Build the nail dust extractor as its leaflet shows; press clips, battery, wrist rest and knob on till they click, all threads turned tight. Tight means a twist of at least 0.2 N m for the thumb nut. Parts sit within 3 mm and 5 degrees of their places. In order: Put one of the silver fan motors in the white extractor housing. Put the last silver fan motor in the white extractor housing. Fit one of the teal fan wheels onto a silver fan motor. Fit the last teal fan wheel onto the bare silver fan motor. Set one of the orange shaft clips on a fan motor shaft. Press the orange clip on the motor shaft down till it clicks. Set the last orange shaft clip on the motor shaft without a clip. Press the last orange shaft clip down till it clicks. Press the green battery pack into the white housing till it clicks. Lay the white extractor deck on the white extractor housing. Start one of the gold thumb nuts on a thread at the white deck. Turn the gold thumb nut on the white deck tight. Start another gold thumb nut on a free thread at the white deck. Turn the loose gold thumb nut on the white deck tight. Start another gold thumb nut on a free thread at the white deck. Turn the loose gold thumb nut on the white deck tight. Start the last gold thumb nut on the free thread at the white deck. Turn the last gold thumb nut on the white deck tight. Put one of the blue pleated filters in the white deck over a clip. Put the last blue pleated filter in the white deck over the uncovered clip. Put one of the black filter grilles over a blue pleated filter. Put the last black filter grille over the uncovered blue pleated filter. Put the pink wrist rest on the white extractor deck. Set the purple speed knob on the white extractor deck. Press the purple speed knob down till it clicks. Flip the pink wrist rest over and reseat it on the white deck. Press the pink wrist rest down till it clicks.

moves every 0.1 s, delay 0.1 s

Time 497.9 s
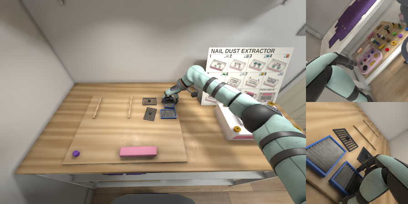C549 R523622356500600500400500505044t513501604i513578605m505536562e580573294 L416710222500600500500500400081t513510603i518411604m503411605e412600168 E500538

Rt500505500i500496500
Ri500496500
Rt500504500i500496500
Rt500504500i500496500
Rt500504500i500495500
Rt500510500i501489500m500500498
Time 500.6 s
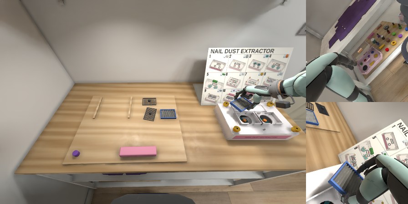C549 R601595330499600500458500591034t513508605i513571605m505538553e631537241 L416710223500600500500500400081t513510603i518411604m503411605e412601169 E500538

R546492484500518500500
R545498484500518500500
R538507486500517499500
R529515489500514499500
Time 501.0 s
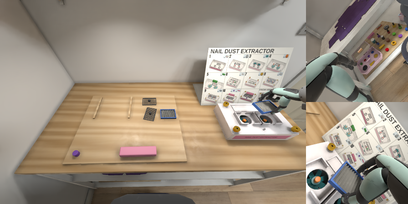C549 R621593323499600500484500599034t513508605i513571605m505538553e629526232 L416710223500600500500500400081t513510603i518411604m503411605e412601169 E500538

R517518494500509499500
R506517497500504500500
R500510499500502500500
hold
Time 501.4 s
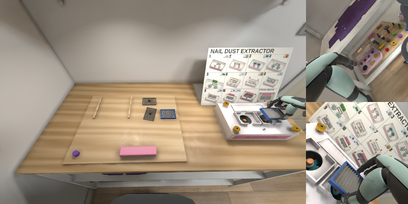C549 R630601320500600500499500600034t513508605i512571605m505538553e629526231 L416710223500600500500500400081t513510603i518411604m503411605e412601169 E500538

hold
hold
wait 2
R499497499
hold
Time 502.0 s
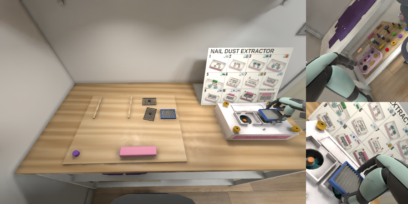C549 R630602320500600500500500600034t513508605i512571605m505538553e629526231 L416710223500600500500500400081t513510603i518411604m503411605e412601169 E500538

hold
hold
R499501500494500503500
R499504500489500507500
